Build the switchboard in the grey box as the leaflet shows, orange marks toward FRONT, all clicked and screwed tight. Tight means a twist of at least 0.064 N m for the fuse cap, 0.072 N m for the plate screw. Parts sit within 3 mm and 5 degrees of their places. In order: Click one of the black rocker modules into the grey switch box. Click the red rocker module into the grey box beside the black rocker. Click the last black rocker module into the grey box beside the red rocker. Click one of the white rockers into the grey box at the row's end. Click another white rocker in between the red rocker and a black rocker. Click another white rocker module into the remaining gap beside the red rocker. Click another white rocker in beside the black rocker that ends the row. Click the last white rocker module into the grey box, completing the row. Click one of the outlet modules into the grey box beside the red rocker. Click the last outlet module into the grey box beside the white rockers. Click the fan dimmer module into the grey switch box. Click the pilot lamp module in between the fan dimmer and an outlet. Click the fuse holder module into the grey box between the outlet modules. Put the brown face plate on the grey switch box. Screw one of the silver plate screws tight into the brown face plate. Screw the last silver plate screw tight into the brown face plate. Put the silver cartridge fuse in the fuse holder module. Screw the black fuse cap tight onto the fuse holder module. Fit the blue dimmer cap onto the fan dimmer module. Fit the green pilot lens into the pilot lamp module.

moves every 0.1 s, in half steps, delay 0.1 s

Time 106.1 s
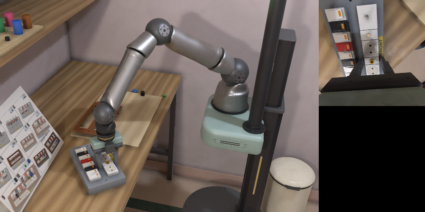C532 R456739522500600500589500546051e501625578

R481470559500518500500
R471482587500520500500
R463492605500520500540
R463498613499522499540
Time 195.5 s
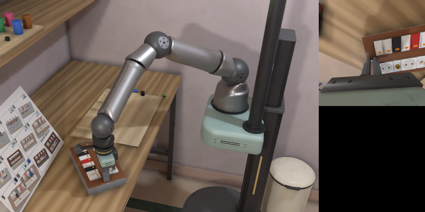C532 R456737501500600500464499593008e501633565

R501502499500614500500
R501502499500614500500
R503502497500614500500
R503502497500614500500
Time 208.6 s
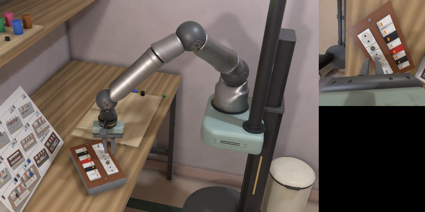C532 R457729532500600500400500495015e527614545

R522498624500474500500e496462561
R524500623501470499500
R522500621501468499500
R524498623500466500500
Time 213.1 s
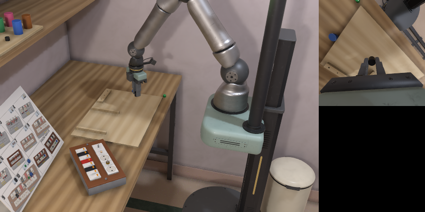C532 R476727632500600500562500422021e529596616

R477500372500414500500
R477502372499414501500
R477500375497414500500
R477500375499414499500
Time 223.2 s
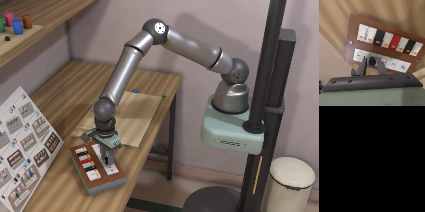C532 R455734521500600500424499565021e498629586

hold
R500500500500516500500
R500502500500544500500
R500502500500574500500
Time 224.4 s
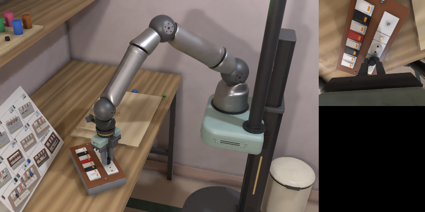C532 R455734522499600500567500574020e505621574

R502504496500614500500
R502504496500614500500
R502504496499612499500
R499504496499612499500
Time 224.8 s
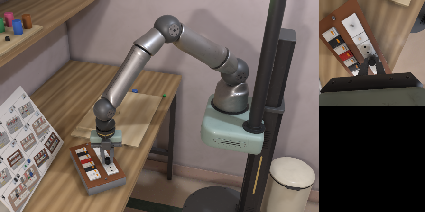C532 R456734522500600501600500497020e509618567

R499504496500614500500
R499504496499612501500
R499504496499612501500
R499504496499614501500e524502458
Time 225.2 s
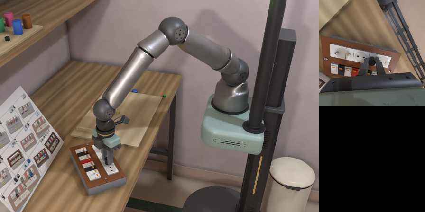C532 R456734522500600501563500422020e514618559

R497504497499614501500
R497504497499612501500
R497504497499612501500
R497504497500614503500
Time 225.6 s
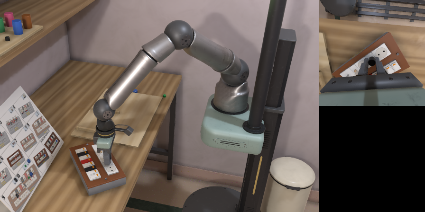C532 R456734522500600500492500400020e518618551

R499504499501614501500
R499502499499614501500
R497502500499614501500
R499502499501612501500
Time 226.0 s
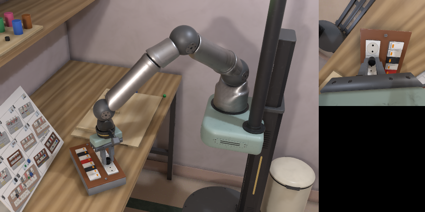C532 R456735521500600500413500451020e523620544

R500502500501612501500
R500502500501612501500
R500502500500612500500
R500502500500614500500
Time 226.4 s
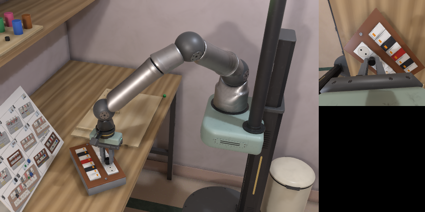C532 R456735521500600500406500534020e527623537

R500504500501614501500
R501502499501598501500
R501502499500568500500e514518476
R501502499500540500500
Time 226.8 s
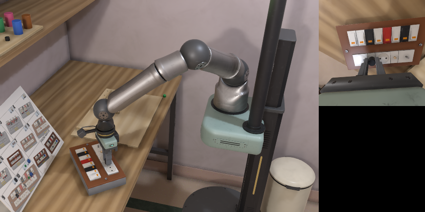C532 R455735521500600500462500592020e531627530

hold
hold
R501502499499500499500
hold
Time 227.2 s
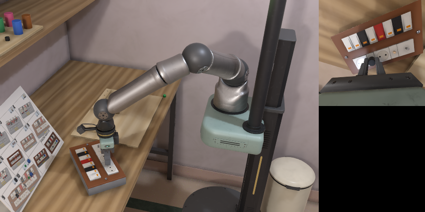C532 R455735521499600500479500598020e532628528

R501502499500498500510
R501502499500498500509
hold
hold
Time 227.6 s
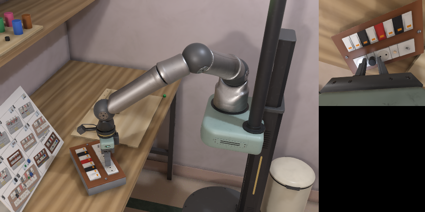C532 R456735521499600500479500598030e532628528

R500500500501484499500
R500498500501456499500
R500498500500428500500
R500500500500404500500
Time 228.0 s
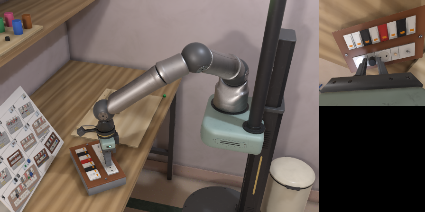C532 R456735521500600501470499595029e531628529

R500500500500392500500
R500500500499388499500
R500500500499388499500
R500500500500388500500
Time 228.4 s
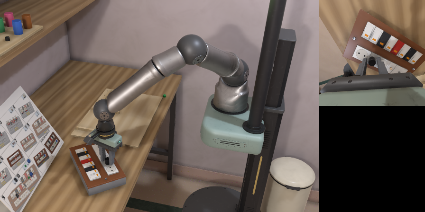C532 R456735521500600500409500540029e528623536

R500498500500386500500
R500500500500386500500
R499500501500388500500
R500500500500388500500e482492528
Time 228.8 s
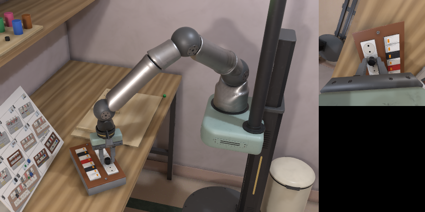C532 R456735521500600500410500456029e523620543

R500500500500388500500
R500500500501386499500
R500500500501388499500
R500500500499388499500
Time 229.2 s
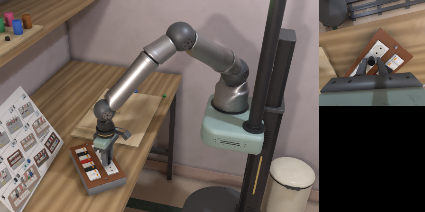C532 R456735521500600500476500403029e519618550

R500500500499388499500
R499500501500388500500
R500500500500386500500
R500500500500386500500
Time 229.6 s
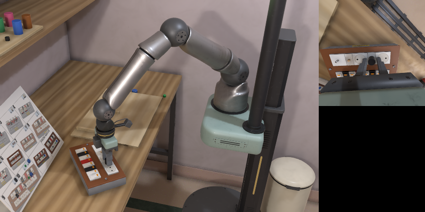C532 R455735521500600500558500418029e514618558

R500500500500388500500
R501500499500388500500
R500500500500388500500
R500500500500386500500
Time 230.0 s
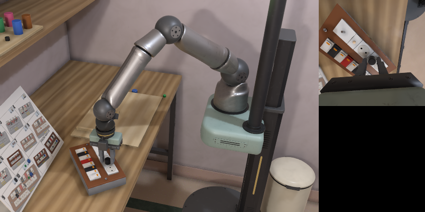C532 R456735521500600500600500491029e509619566

R500500500500386500500
R500500500500388500500
R500500500500388500500
R500502500500388500500e483514526
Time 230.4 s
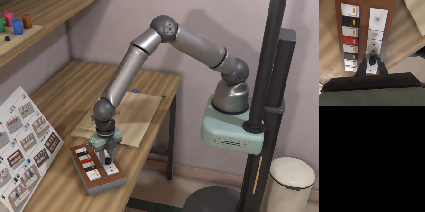C532 R456735521500600500578500563029e505621574

R500502500500386500500
R500500500500388500500
R501500501500388500500
R500500500500388500500
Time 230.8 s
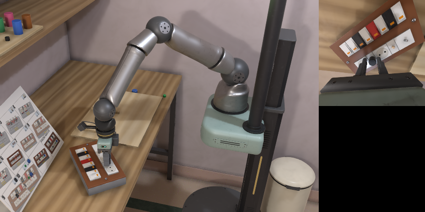C532 R455735521500600500492500600029e501625580

R500500500500402500500
R500500500500430500500
R501500499500460500496
R500500500500484500500
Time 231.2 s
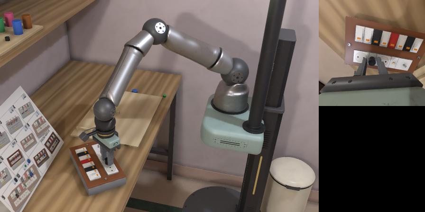C532 R456735521500600500428500570029e498628586

R499500501500496500496
R500500500
R501500499500502500496
hold
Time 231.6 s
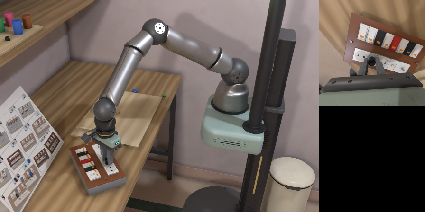C532 R455735521499600500423499564022e498629586

R500502500499516499500
R500502500499542499500
R501504499500572500500
R501504499500596500500
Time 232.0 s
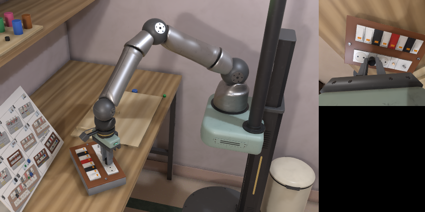C532 R455735521500600500434500575021e498628585

R501504499500610500500
R501504499501614499500
R501504499500614500500
R503504497500614500500
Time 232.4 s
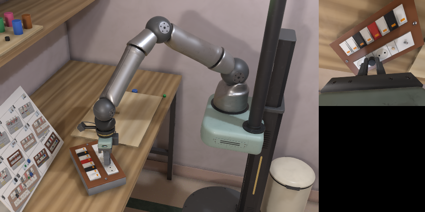C532 R455735522500600500507500600021e502624579

R502504496500614500500
R502504496500614500500
R502504496500614500500
R502504496500612500500
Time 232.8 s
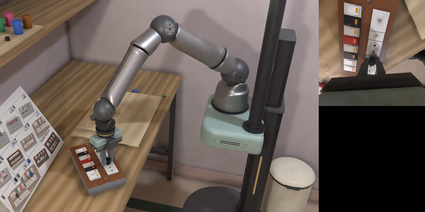C532 R455735522500600501581500559021e506620572

R502504496500612500500
R499504496499614501500
R499504496499614501500
R499504496499614501500
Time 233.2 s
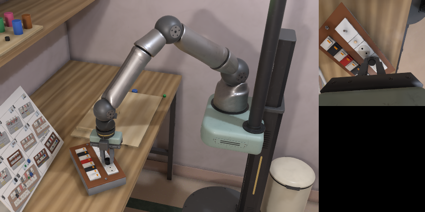C532 R456735522500600501597500477021e510618565

R499504496500614500500
R499504496500614500500
R499504496499614501500
R497504497499614501500
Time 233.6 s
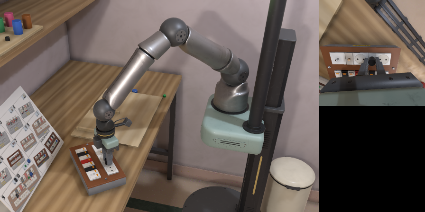C532 R456735522500600501545501411021e515618557

R497504497499614501500e523506460
R497504497499614501500
R499504499500614500500
R499504499500614500500
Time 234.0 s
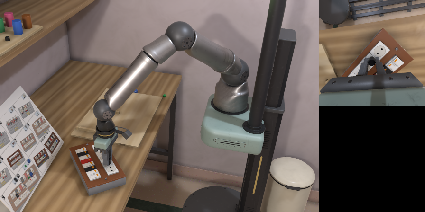C532 R456735521500600500461500408021e519619549

R499504499501614501500
R499504499501614501500
R499504499500614500500
R500504500500614500500
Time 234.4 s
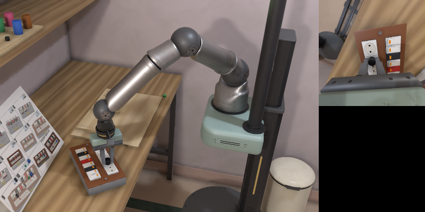C532 R456735521500600500408500460021e524621542

R500504500501614501500
R500504500501614501500
R500502500500614500500
R501502499500614500506
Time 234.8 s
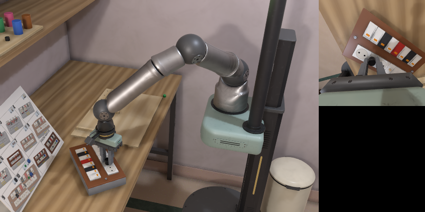C532 R455735521500600500416500554021e528624535

R501502499500598500500
R501502499500570500500e515518475
R501502499500542500500
R501502499500518500500
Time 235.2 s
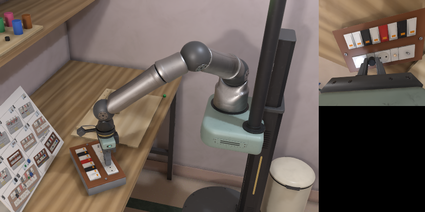C532 R455735521500600500471500596022e532628529

hold
hold
R501502499500500500510
R501502499500500500508
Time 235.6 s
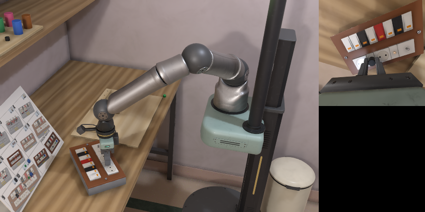C532 R455735521500600500479500598021e532629528

hold
hold
R500496500
R500482500
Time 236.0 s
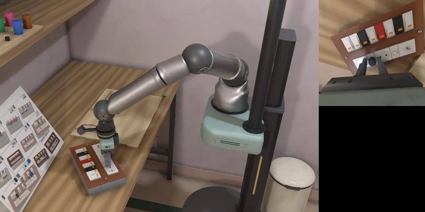C532 R455735521500600500479500598029e532629528

R500468506500498500500
R504466534500492500500
R509472565501484499500
R509480598500482500500
